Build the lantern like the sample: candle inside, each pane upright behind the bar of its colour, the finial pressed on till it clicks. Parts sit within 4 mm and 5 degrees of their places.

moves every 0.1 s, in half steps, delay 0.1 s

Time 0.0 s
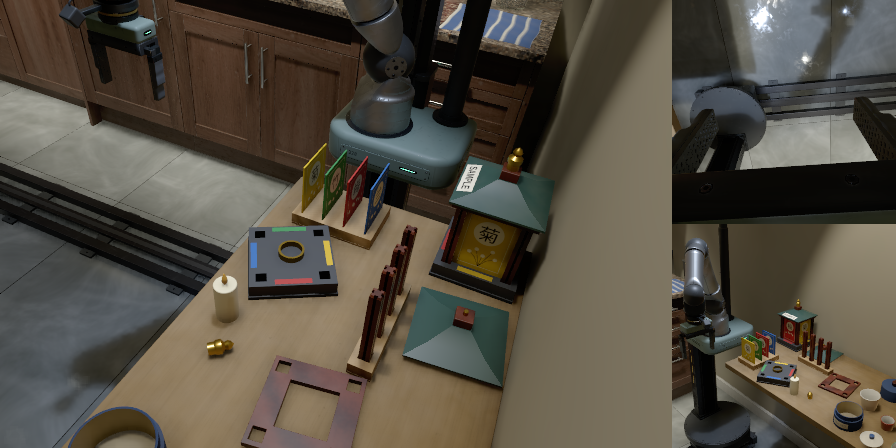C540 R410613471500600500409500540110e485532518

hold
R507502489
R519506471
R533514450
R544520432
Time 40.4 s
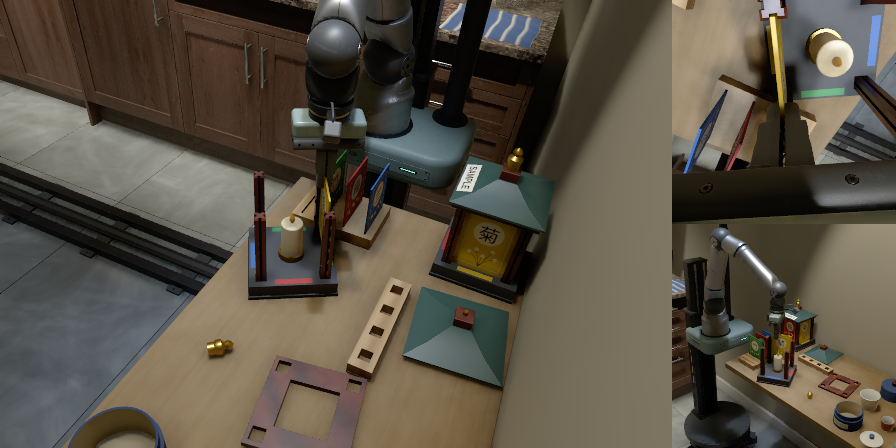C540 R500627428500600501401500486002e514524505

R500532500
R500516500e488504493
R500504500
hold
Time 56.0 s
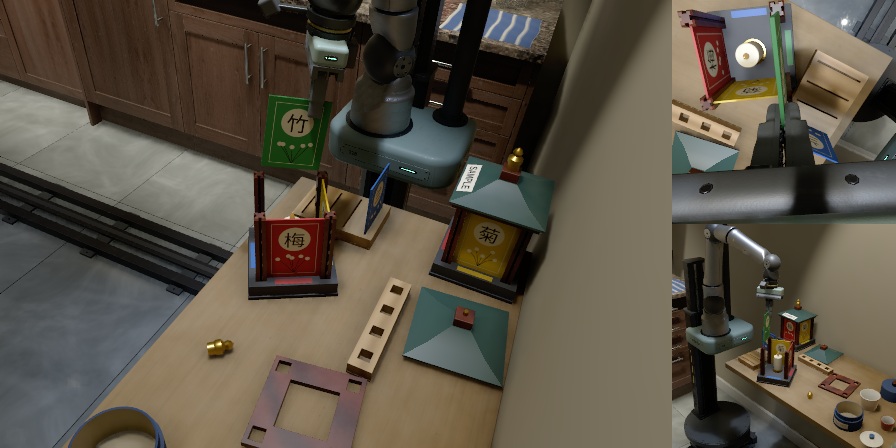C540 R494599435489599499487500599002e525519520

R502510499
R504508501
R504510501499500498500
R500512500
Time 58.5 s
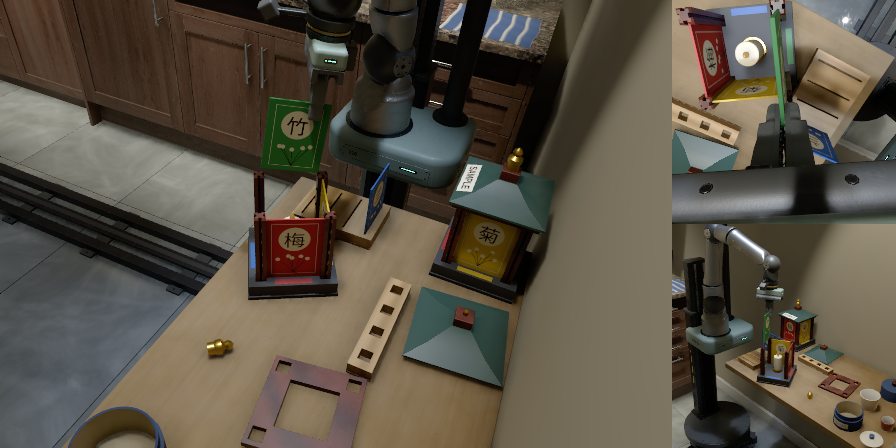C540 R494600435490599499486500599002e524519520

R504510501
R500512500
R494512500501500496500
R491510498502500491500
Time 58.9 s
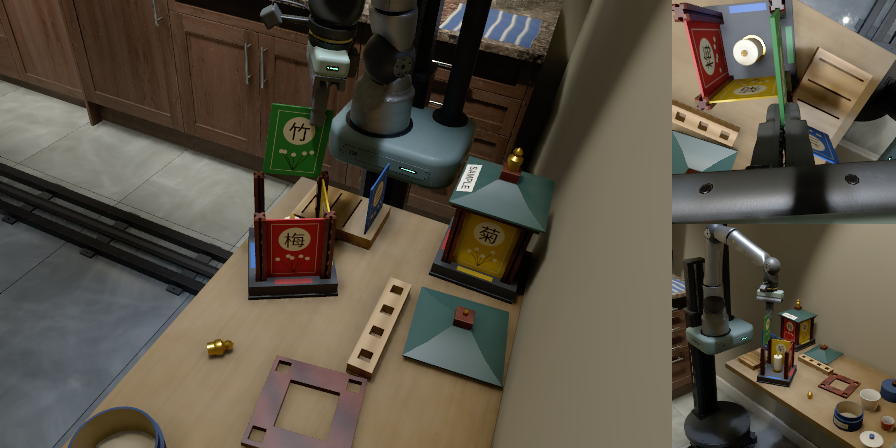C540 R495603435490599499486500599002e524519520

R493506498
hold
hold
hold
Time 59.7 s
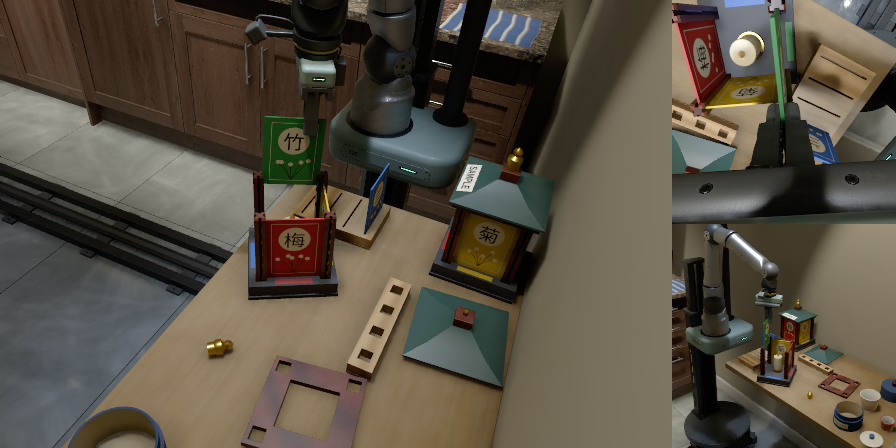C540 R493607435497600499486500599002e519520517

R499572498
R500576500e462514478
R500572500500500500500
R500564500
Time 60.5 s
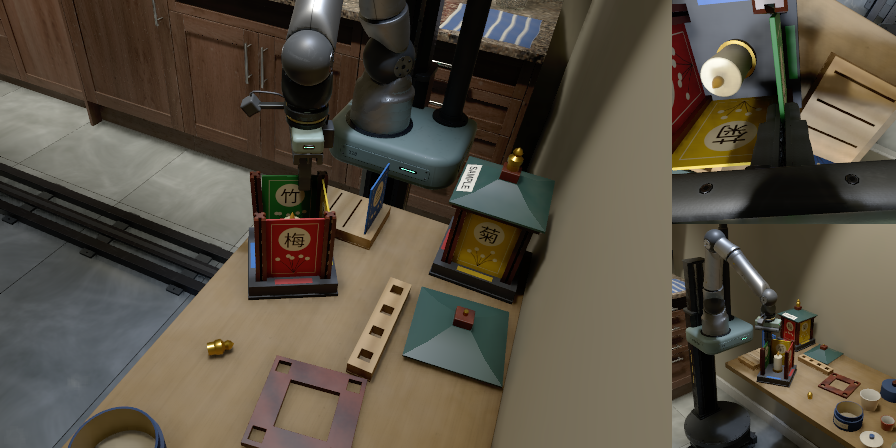C540 R492635434501600500486500599002e506525508

hold
hold
R500502500501500502515
hold
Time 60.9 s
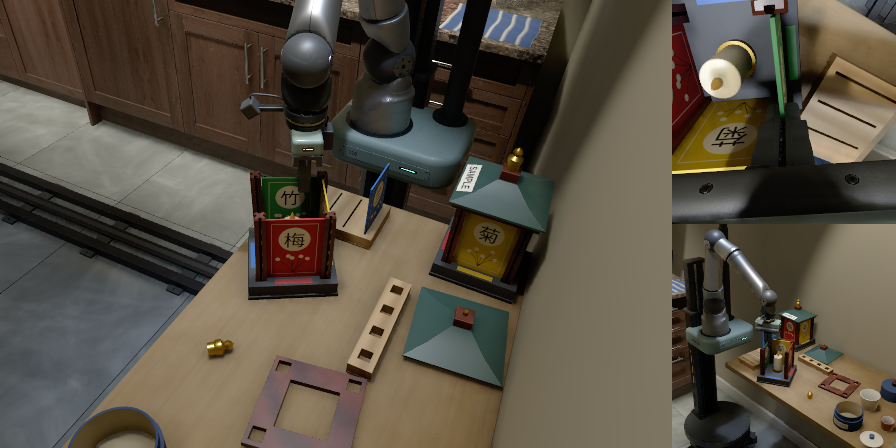C540 R492635434501600500486500599002e505525508

hold
R500500500500500500500
R500496500
R500484500500494500500
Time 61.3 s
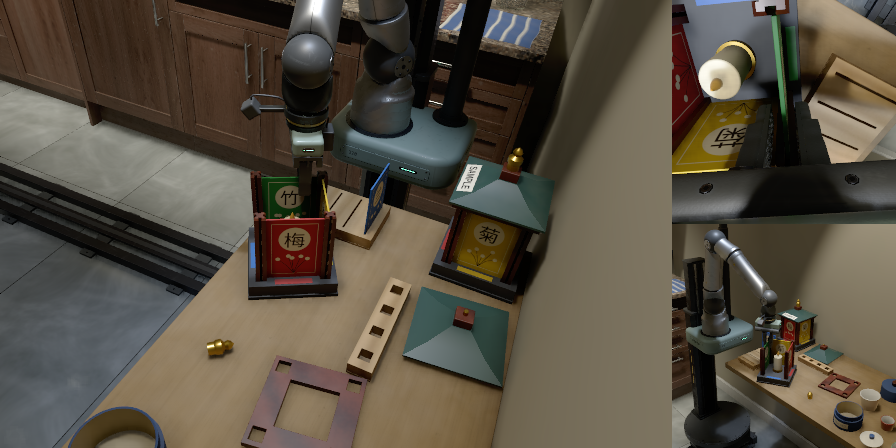C540 R492636434501600500486500599017e505525507

R500466500500486500500
R500446500500478500500
R503434503500470500500
R519436513500468500500
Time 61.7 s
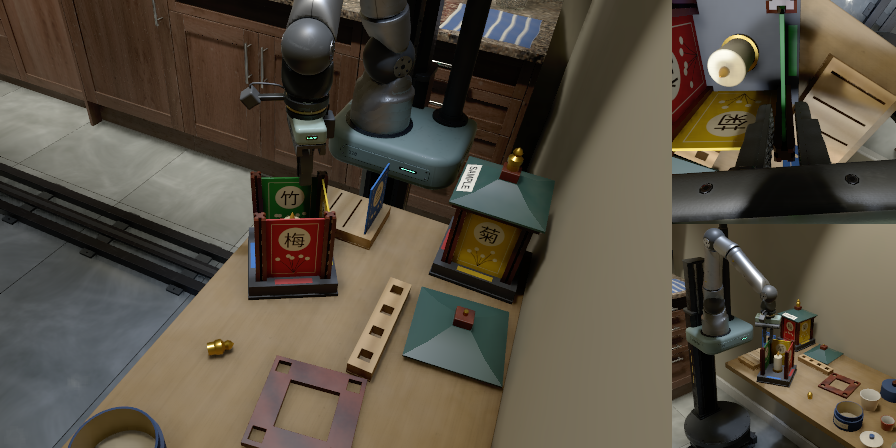C540 R492628434501600500476500597017e508524510

R536446523500466500500
R554462532500466500500
R564476539500466500503
R569490542500466500500
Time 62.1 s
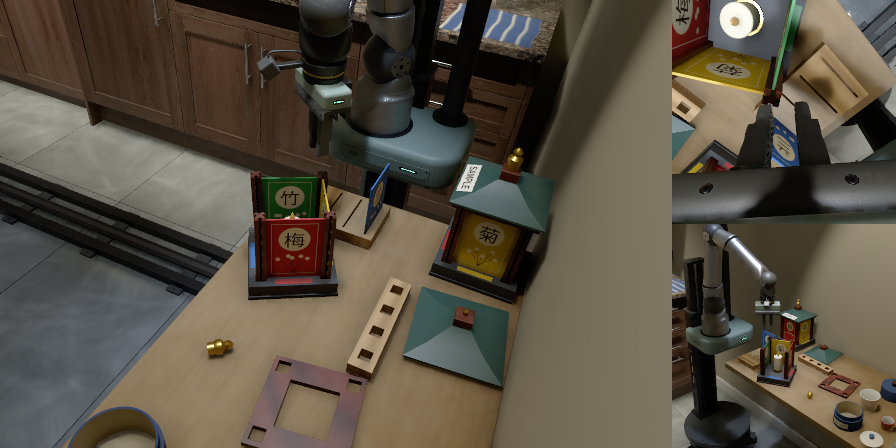C540 R499616439501600500452500588017e520520518

R570502539500466500500
R570512537500464500500
R569520535502464499500
R566530530502466499500
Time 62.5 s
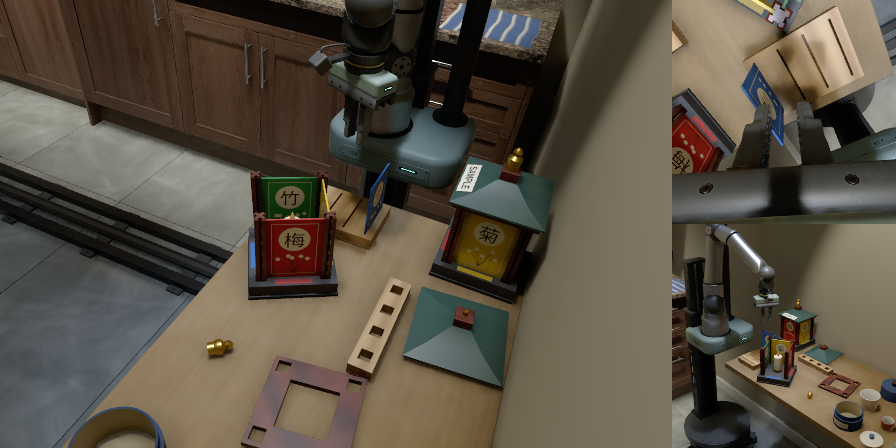C540 R515616448500600500430500571020e537518527

R558542526500466500500
R544554520500468500503
R527558513500470500500
R509548503499478498500
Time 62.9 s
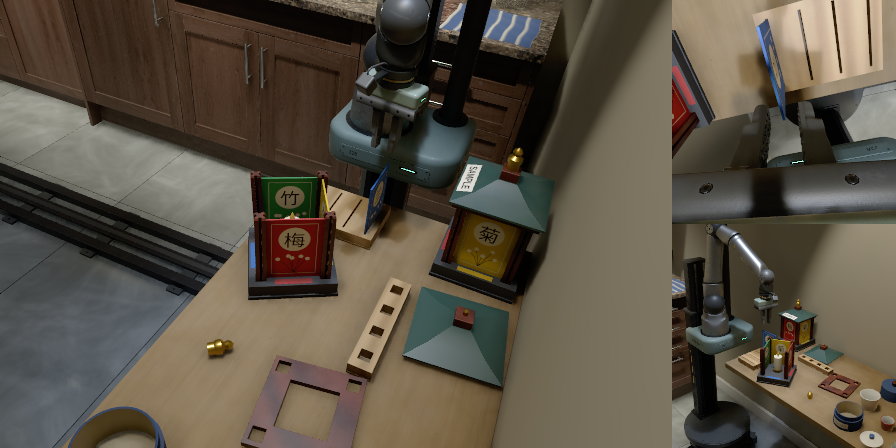C540 R528625454500600500414500551023e541518529

R504532501499486498500
R500516500
R500504500500498500500
hold
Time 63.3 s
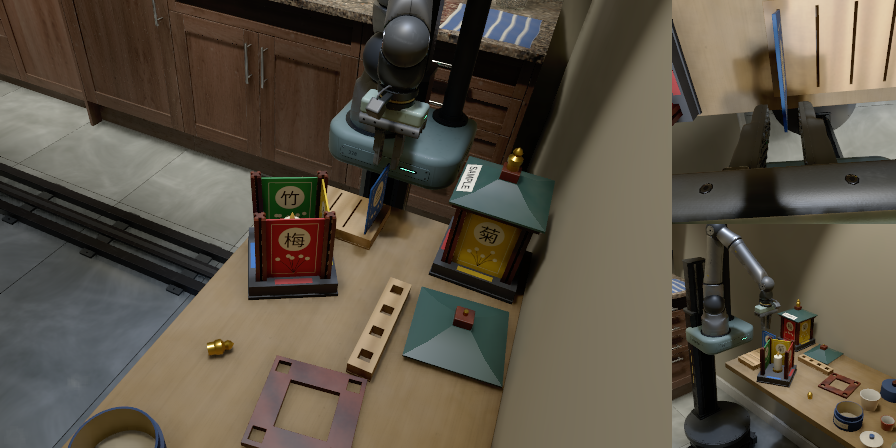C540 R529633455500600500408500540023e535518525

hold
R500518500
R500536500
R499542498
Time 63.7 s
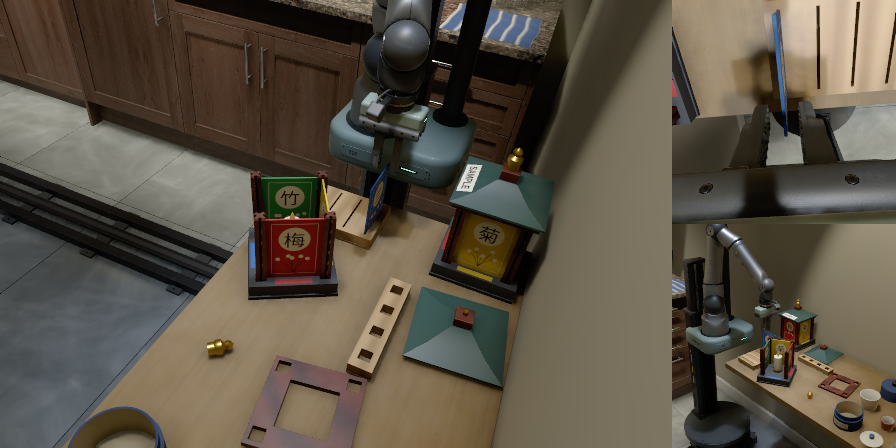C540 R529636455500600500408500539023e534518524

R502536499500500500477
R502518499
R500502500
R500498500
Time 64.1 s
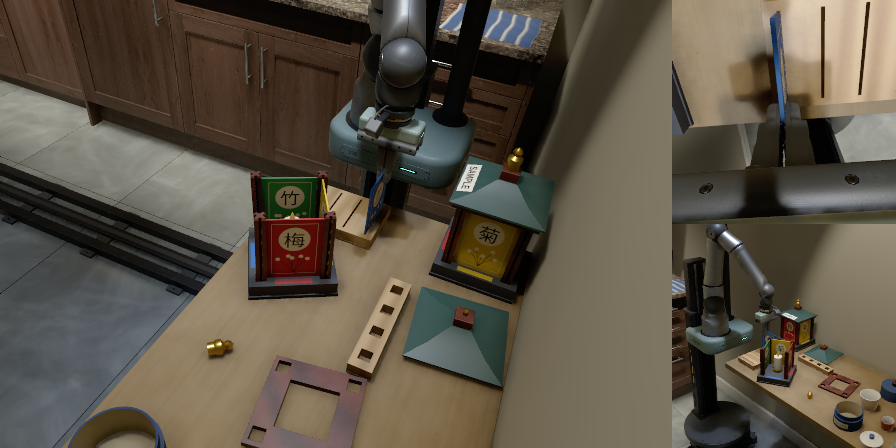C540 R529642454500600500408500539002e527519518

R500492500
R500476500
R498458501
R500434500
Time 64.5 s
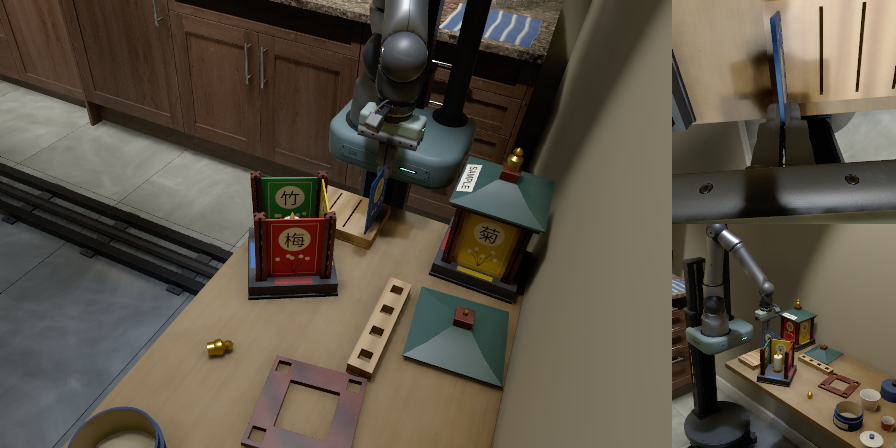C540 R529638454500600500408500539002e529519520

R499414498e588502555
R488406495499492502500e579506547
R474408489497484503500
R454418478496476501500
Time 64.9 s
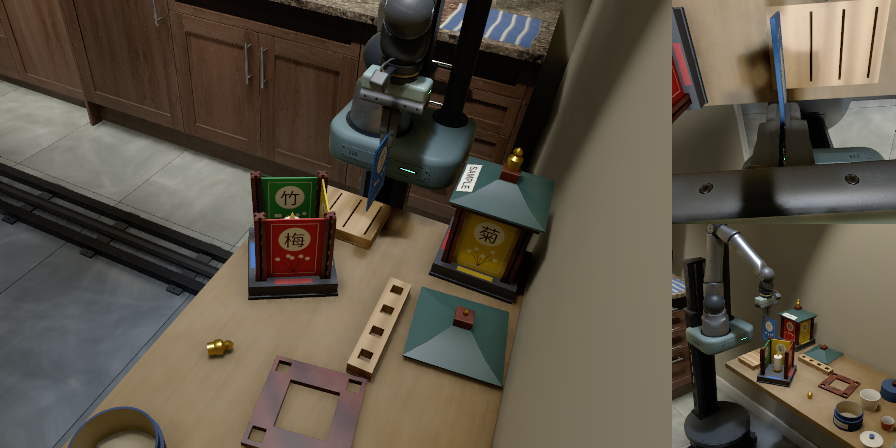C540 R528621454499600499407500537002e546519531

R437430471496470501500
R424440464494468502500
R422448463492468502500
R419456460492468502500
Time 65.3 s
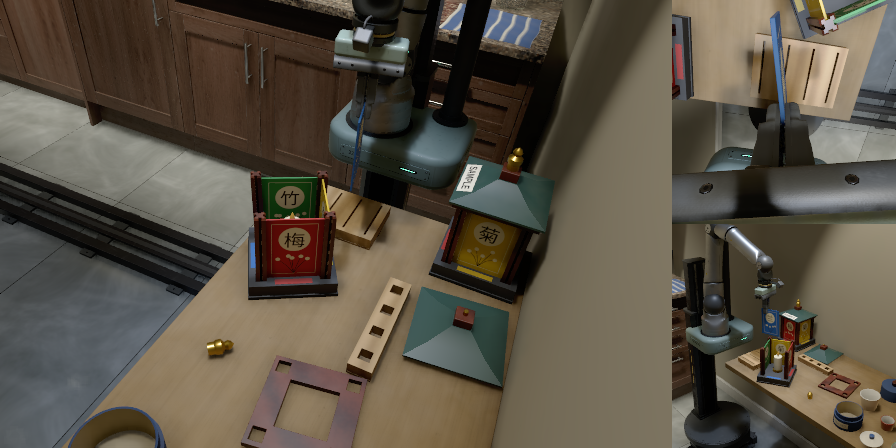C540 R513603447499600495401500513002e544518532

R416462458494470500500
R414466457494472500500
R413472455494476500500
R413478453496486501500
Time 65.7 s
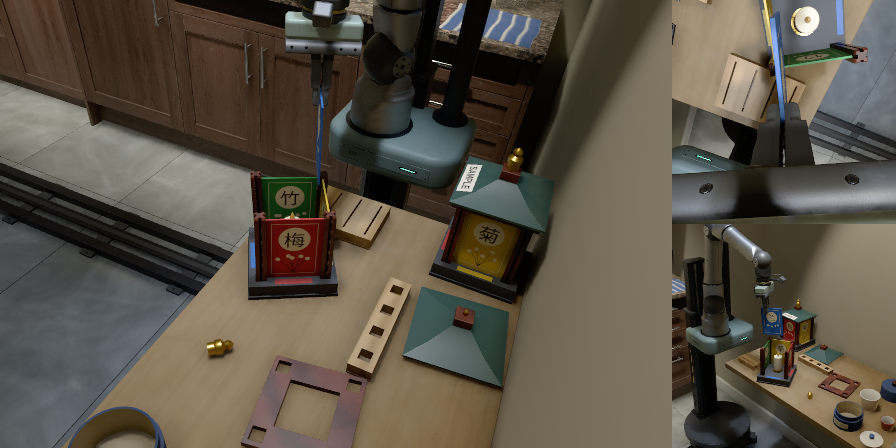C540 R494595438501599490400500490002e532518525

R413488453
R423502459
R437516465
R465524479
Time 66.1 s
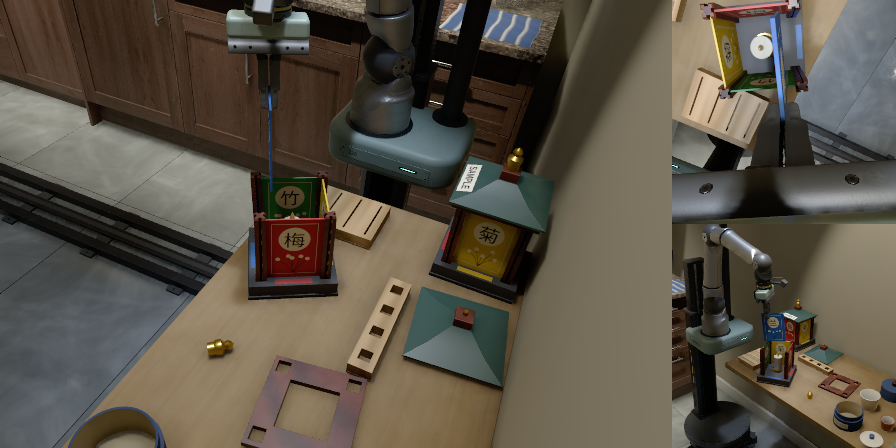C540 R476594428502599489401500487002e515521516

R488528493
R500516500
hold
hold
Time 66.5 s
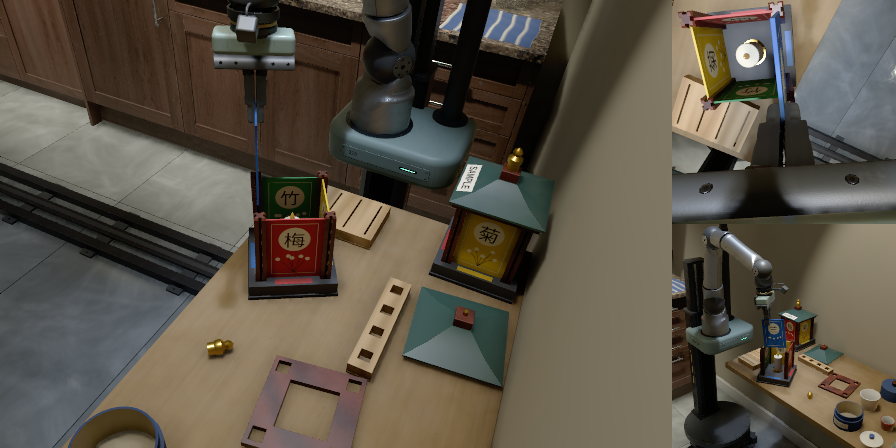C540 R473598426501599489401500487002e510523513

hold
R502504499
R502508499502498499500
R500510500
R500510500
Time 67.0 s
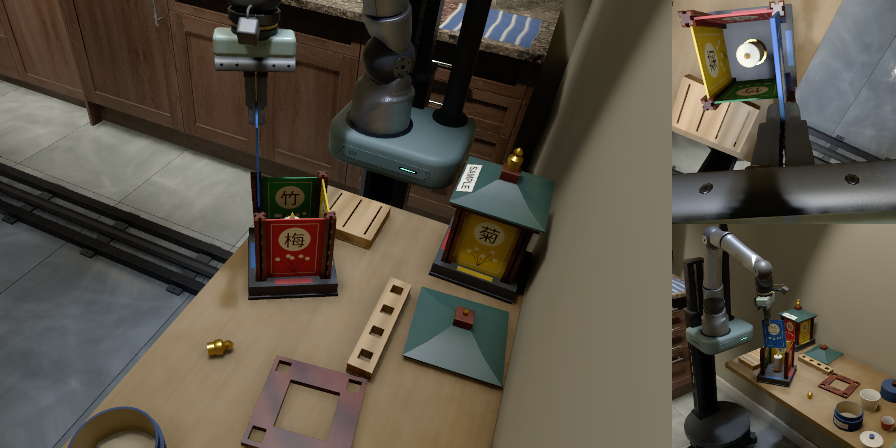C540 R473599426501599490401500486002e510523513

R501510504
R500508506
R499510504
R500512500502500499500
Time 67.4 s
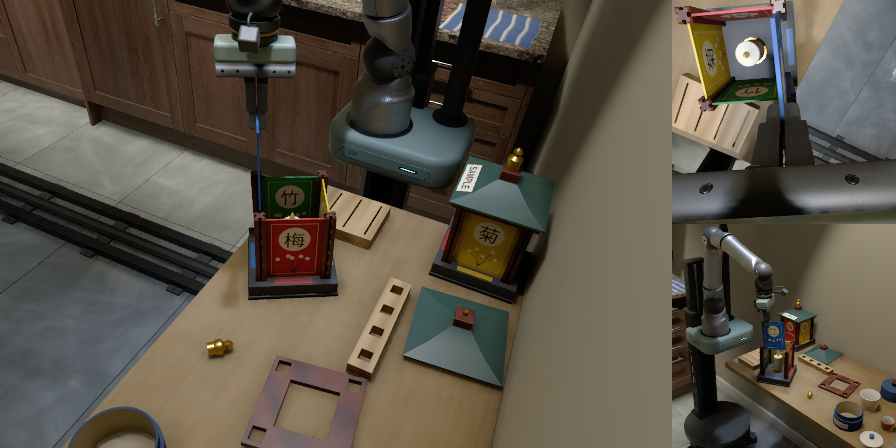C540 R473601427501599490401500486002e510523513

R500512494504500501500e483506491
R500510492507500502500
R501506496
hold
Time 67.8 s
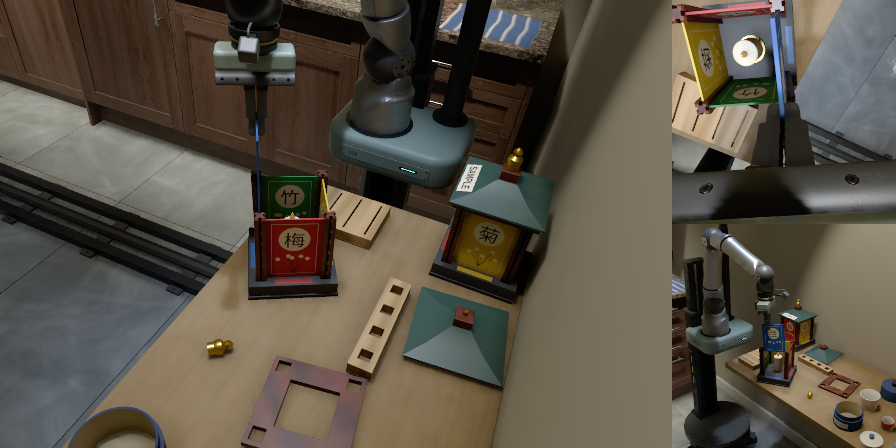C540 R473604426501600493401500486002e507524511

R500500500
hold
R499502498502500499500
R500514494506500500500
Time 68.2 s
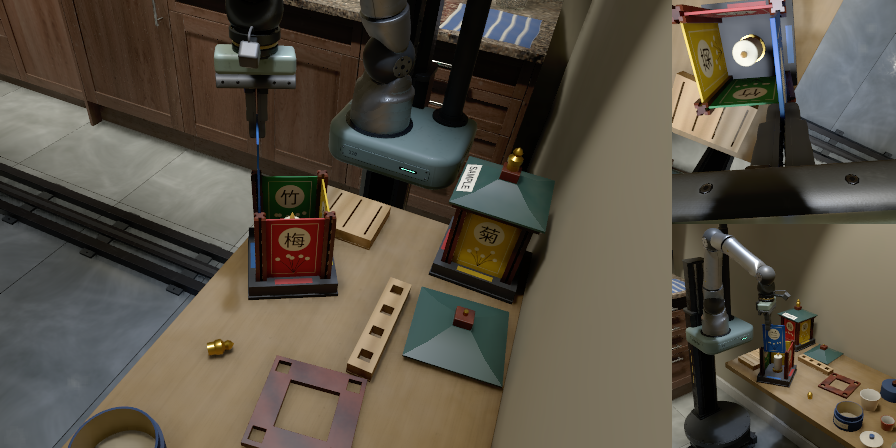C540 R473604426501600493401500486002e507524511

R501532489511500501500
R503552491511500501500
R503564495
R499574498
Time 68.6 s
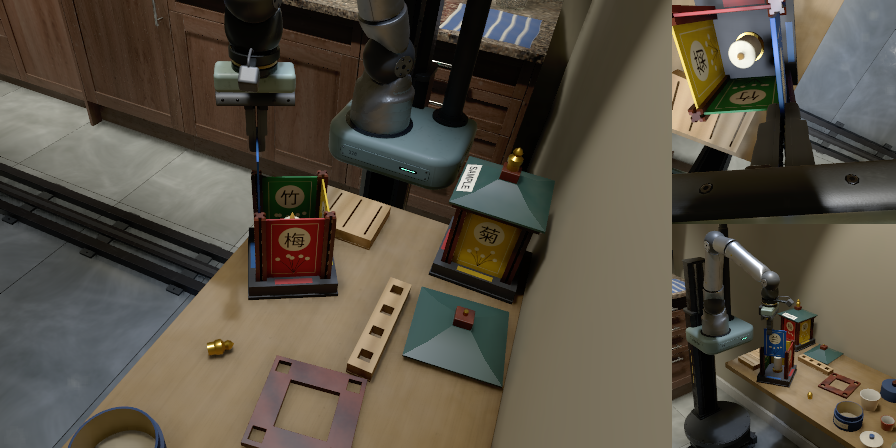C540 R473611424500600500401500486002e503527506

R500576500
R500572500
R500564500
R500548500
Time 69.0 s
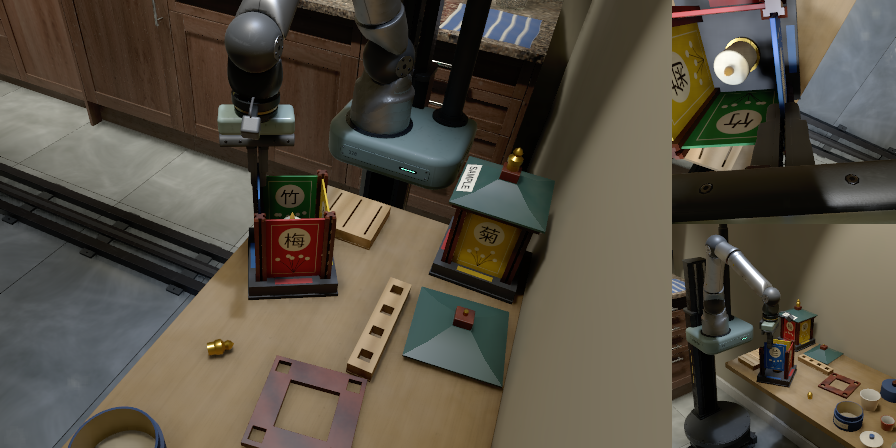C540 R473628424500600500401500486002e498530501

R500532500
hold
R500504500
hold
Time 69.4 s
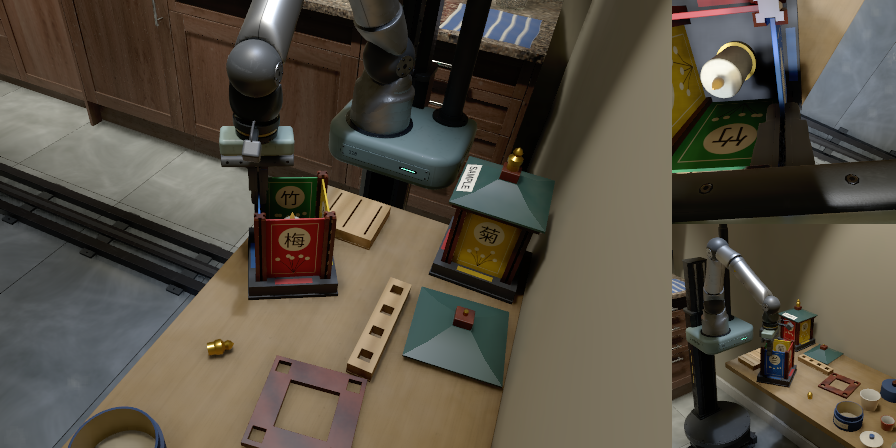C540 R473635424500600500401500486002e496532499

hold
R500504500500500500515
hold
hold
R500500500500500500500
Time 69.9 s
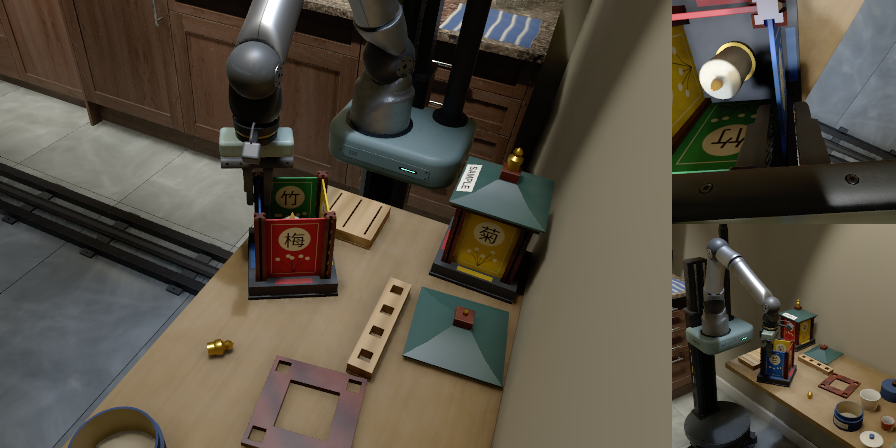C540 R473636424500600501401500486017e496532498

R500488500500496500500
R500470500500490500500
R504448493500482500500
R508434479500474500500
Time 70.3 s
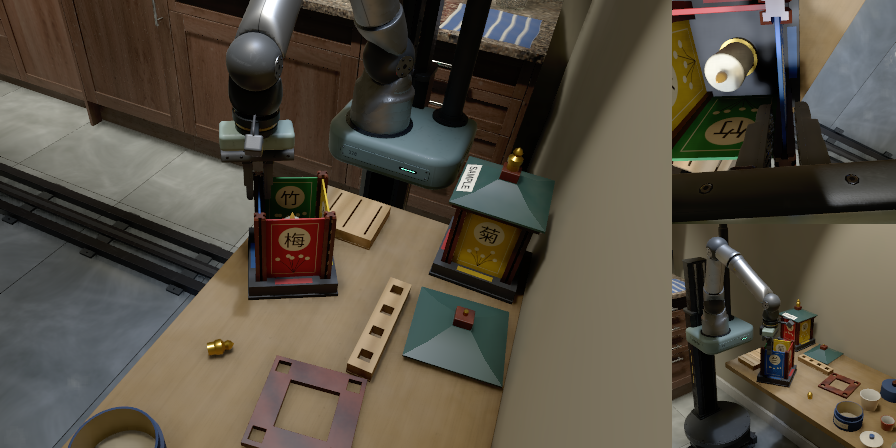C540 R474631423500600501402500480017e497531500

R516442457500470500509
R527466431500466500500e483522465
R534494412500464500511
R535514410500464500500
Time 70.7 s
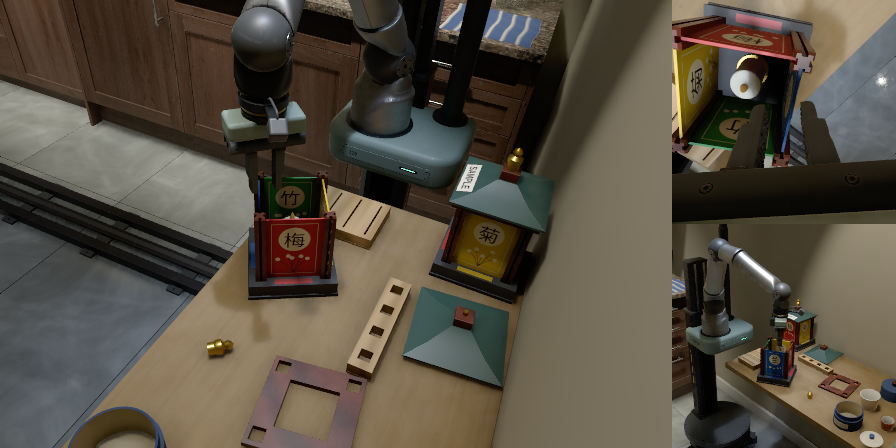C540 R478621411500600501410500457036e497532497

R538528411500464500509
R538536413500466500500
R539542415498466501510
R538546419498464501500
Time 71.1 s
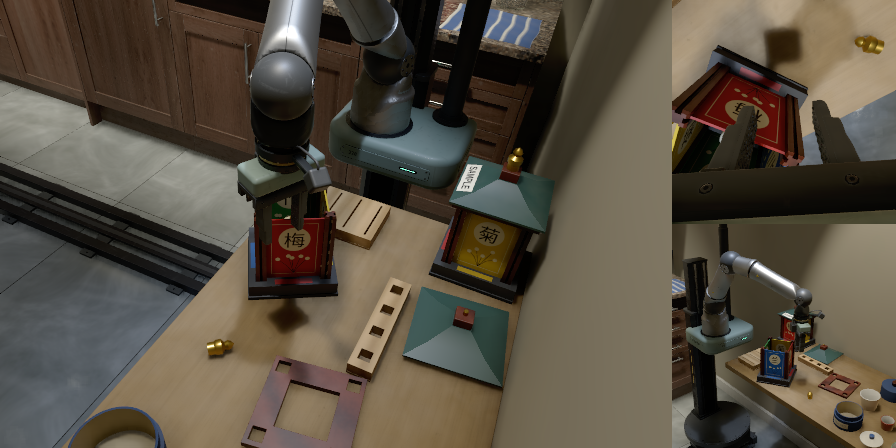C540 R487627392500600501425501434055e493544481

R537552422498464501500
R537556422498464501500
R536560426499464498500
R535566431499464498500
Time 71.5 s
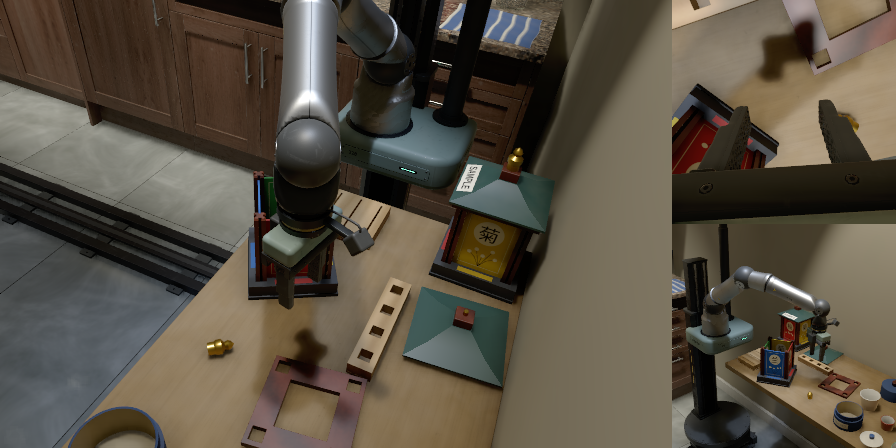C540 R495639374500600501446500416055e495559464

R532570440498466501500
R529572450498468501500
R517564468498472501500
R506548486498480501500
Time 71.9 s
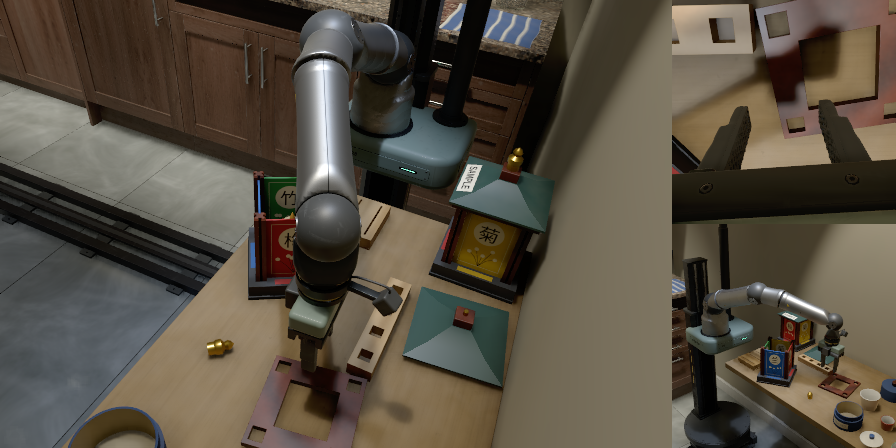C540 R502655362500600501469501405055e499576451

R501526498498490501500
R500512500
hold
R498500501500500500500
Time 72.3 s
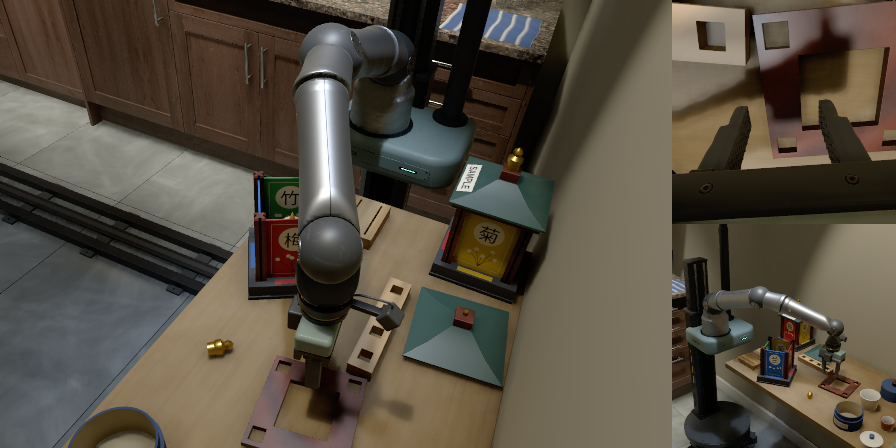C540 R502660361500600500476500403055e500581449

hold
hold
R502518501
R502536501
R502542501
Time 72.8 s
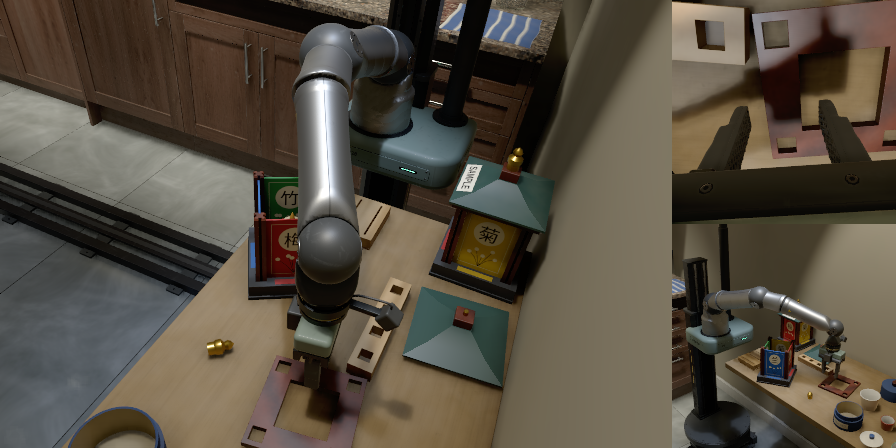C540 R502661361500600500476500403055e500581449

R500536500
R500520500
R500506500
hold
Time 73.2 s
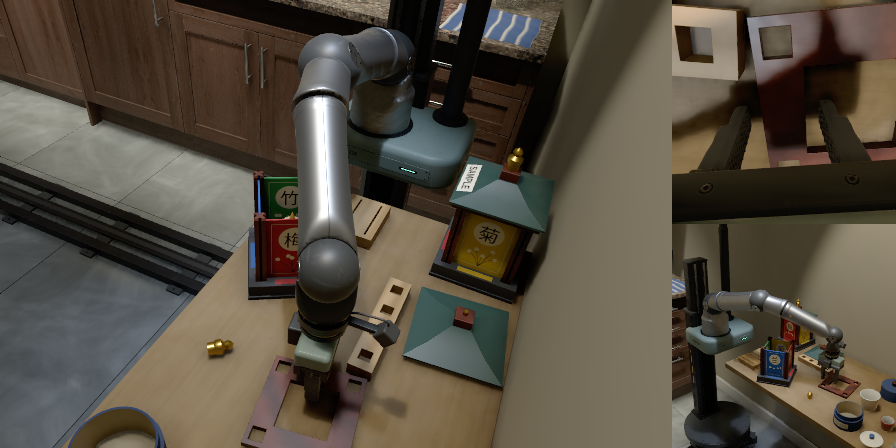C540 R503669361500600500476500403055e499584448

R500500500500500500471
hold
hold
hold
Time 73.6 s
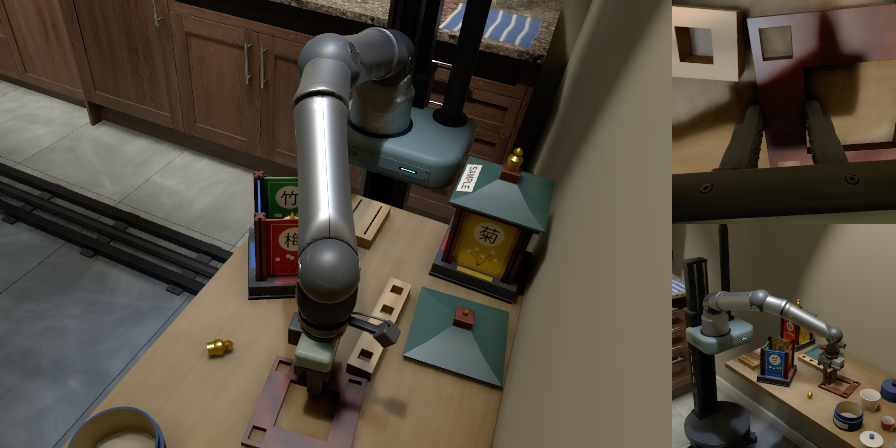C540 R503669361500600500476500403033e499584448

R500496500
R500478500
R500454500500500500490e496484507
R500428500500504500500
R498410499500510500500
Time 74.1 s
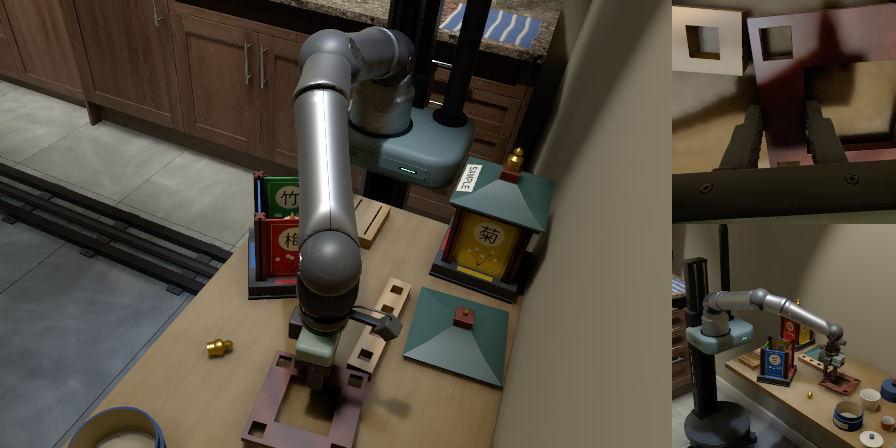C540 R503665361500600500476500403033e499582449

R502402499500522500500
R501406502500532500500
R497416518500534500500
R495424537500536500500
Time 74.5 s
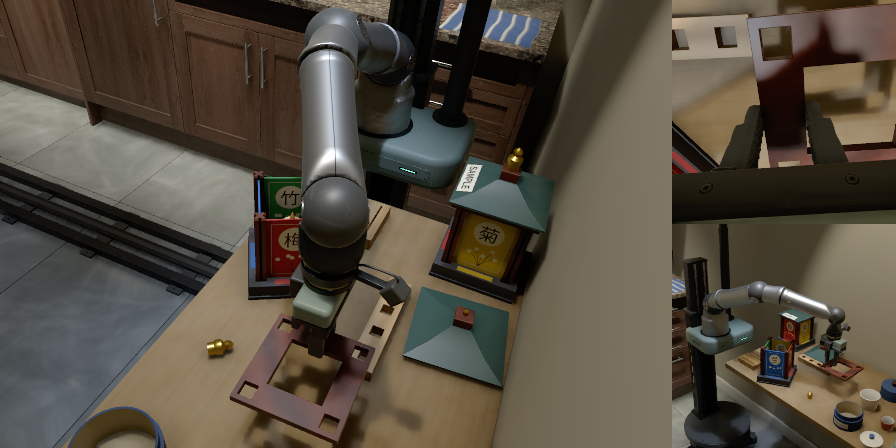C540 R503643361500600500461500408033e502574451

R491434559500536500500
R492446571500536500500
R493454580500536500500
R494460585500536500500
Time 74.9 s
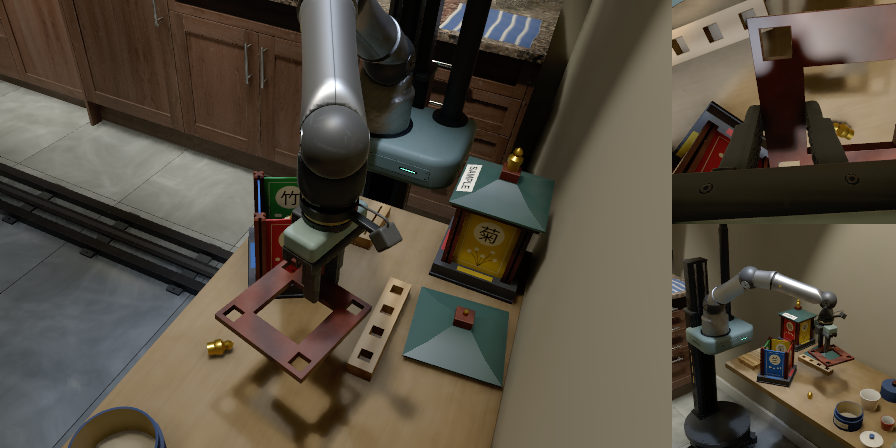C540 R501628373500600500437500422033e499557463

R496466589502538499500e497430578
R498470589502538499500
R499476588500536500500
R503480591500536500500
